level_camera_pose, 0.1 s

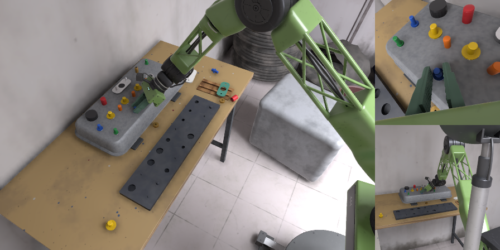R -210 838 761, -71 65 -27, -35 0 94, 20. Camera 933, 0 77 63, 100 0 0
R447709440429565473465500594020

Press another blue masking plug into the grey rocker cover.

R447710440429565473465500594020
